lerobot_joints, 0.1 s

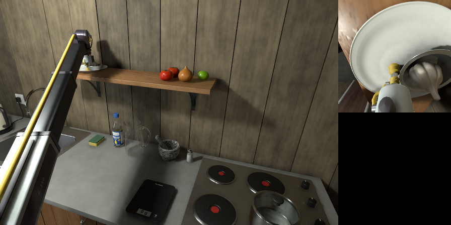R joints -71 113 297 265 0 -112 102, 366 913 494, 1 1 -100, 51 86 2, 40. Torso joints 704. Camera 265 -372 761, 41 82 -40, 90 -44 2
{"j1.pos": -71.0, "j2.pos": 112.5, "j3.pos": 297.2, "j4.pos": 265.3, "j5.pos": -0.4, "j6.pos": -111.5, "j7.pos": 101.7, "grip.pos": 100, "t1.pos": 704.0}

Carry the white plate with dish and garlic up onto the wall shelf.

{"j1.pos": -70.9, "j2.pos": 112.5, "j3.pos": 296.3, "j4.pos": 264.3, "j5.pos": -0.5, "j6.pos": -111.3, "j7.pos": 101.7, "grip.pos": 100, "t1.pos": 703.8}
